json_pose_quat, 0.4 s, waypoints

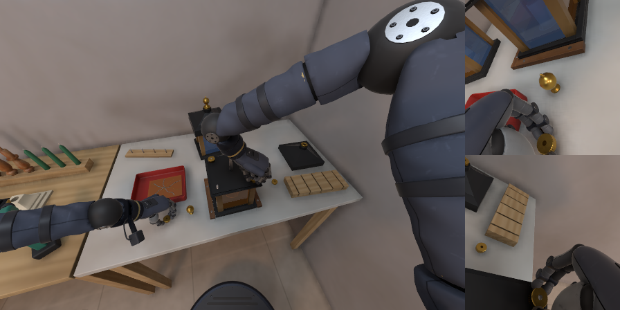R 444 -69 178, 0 0 -100, -12 -99 0, 16, tips 10 31 123, 24 62 124, 7 63 125, -10 41 58, -21 40 52. L 380 242 15, 0 1 -100, -78 63 1, 20, tips 15 -28 124, 24 -62 126, 6 -63 125, -10 -41 62, -22 -40 56. Base. Head 0 45. Camera 133 -1 591, 71 0 -71, 0 -100 0
{"right": {"position": [0.444, -0.069, 0.178], "rotation": [0.002, 0.998, -0.058, -0.001], "gripper": 0.016, "thumb": [0.010, 0.031, 0.123], "index": [0.024, 0.062, 0.124], "middle": [0.007, 0.063, 0.125], "ring": [-0.010, 0.041, 0.058], "little": [-0.021, 0.040, 0.052]}, "left": {"position": [0.380, 0.242, 0.015], "rotation": [0.000, 0.429, -0.903, -0.004], "gripper": 0.020, "thumb": [0.015, -0.028, 0.124], "index": [0.024, -0.062, 0.126], "middle": [0.006, -0.063, 0.125], "ring": [-0.010, -0.041, 0.062], "little": [-0.022, -0.040, 0.056]}, "base": [0.000, 0.000, 0.000], "head": [0.001, 0.782]}

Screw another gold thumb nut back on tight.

{"right": {"position": [0.444, -0.068, 0.178], "rotation": [0.001, 0.996, -0.093, 0.001], "gripper": 0.023, "thumb": [0.010, 0.027, 0.124], "index": [0.024, 0.066, 0.125], "middle": [0.005, 0.067, 0.125], "ring": [-0.010, 0.040, 0.059], "little": [-0.021, 0.040, 0.054]}, "left": {"position": [0.379, 0.242, 0.015], "gripper": 0.005, "thumb": [0.016, -0.034, 0.123], "index": [0.023, -0.059, 0.125], "middle": [0.006, -0.061, 0.124], "ring": [-0.010, -0.041, 0.061], "little": [-0.021, -0.040, 0.055]}, "head": [0.008, 0.793]}
